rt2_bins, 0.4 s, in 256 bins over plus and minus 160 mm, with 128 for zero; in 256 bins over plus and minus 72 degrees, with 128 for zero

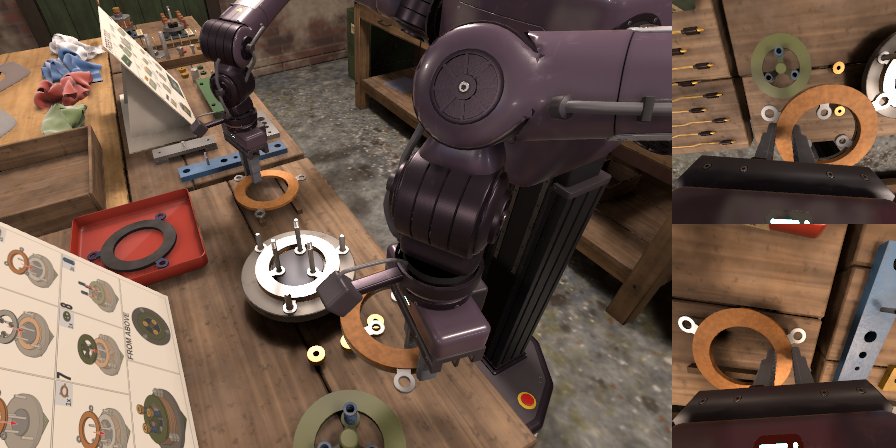R 431 -340 29, 0 0 -100, 21 -98 0, 21. L 411 257 150, 0 0 -100, -20 -98 0, 22. Base. Camera 574 424 537, -30 -68 -66, -90 44 -5

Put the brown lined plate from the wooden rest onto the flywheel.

0 130 147 163 128 128 128 254 128 128 128 128 128 128 254 128 128 128
